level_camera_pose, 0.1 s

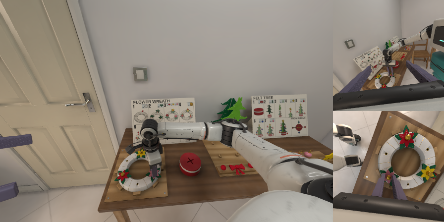R -62 535 344, 0 100 0, -35 0 94, 25. L -294 200 150, 76 28 58, 60 3 -80, 128. Base. Head -36 30. Camera 1364, 0 50 87, 100 0 0
R484634336500600500465500594025 L426550288576528558560503420128 B500500500 E500500

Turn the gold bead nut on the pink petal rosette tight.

R484634336500600500428500569025
